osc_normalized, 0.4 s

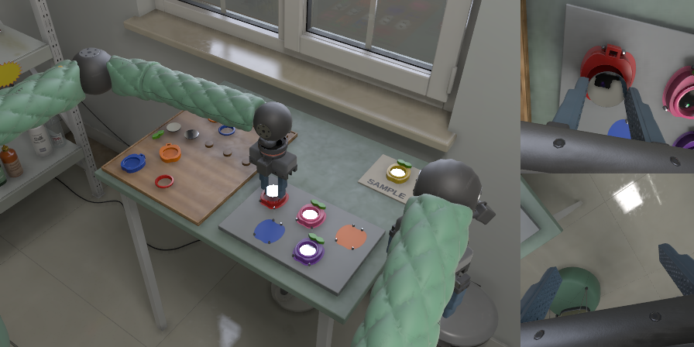R 774 -525 269, 0 0 -100, 0 -100 0, 110. L 842 -24 57, 0 0 -100, 30 -95 0, 42. Camera 274 -820 995, 41 62 -67, 82 -57 -2

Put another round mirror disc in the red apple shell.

[0.002, 0.005, 0.001, 0.000, 0.000, 0.001, -1.00, -0.003, 0.012, -0.077, 0.000, 0.000, 0.001, 0.29]
